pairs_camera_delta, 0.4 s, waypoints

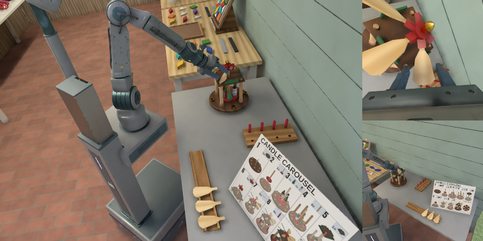R 206 -236 1374, 78 41 48, 61 -32 -72, 58. Base. Camera 1027, -14 -73 -67

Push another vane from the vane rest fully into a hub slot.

position x=-28 y=+31 z=-53 rotation rx=+14.4 ry=+1.0 rz=+3.9 | base forward=+0 left=+0 turn_left=+0.0
